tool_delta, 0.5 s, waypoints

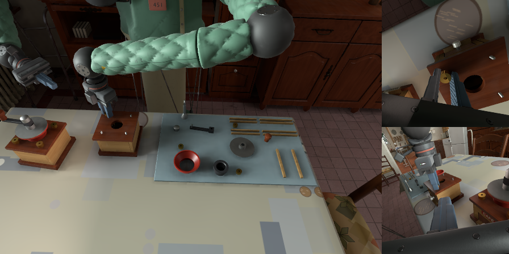R -478 532 654, 84 22 -50, -52 0 -86, 0. L -285 599 589, 0 100 0, 80 0 -60, 19. Base. Camera 716, 2 75 66, 100 -3 0

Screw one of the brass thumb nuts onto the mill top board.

R500500500500500500501 L500500501500500625495 B500500500
